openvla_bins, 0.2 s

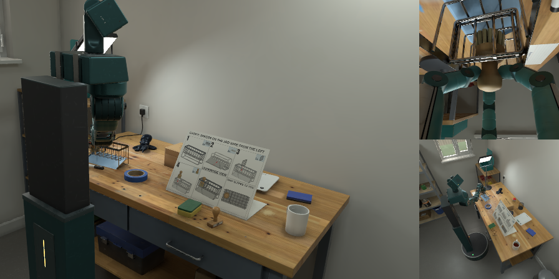R -612 -6 1920, -56 61 57, -81 -23 -54, 28, tips 0 -21 152, 20 11 152, -19 11 151. Base. Camera 704, 7 -96 -28

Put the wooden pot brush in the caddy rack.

128 128 128 128 128 128 22 128 123 130 132 132 131 124 130 131 128 128 128
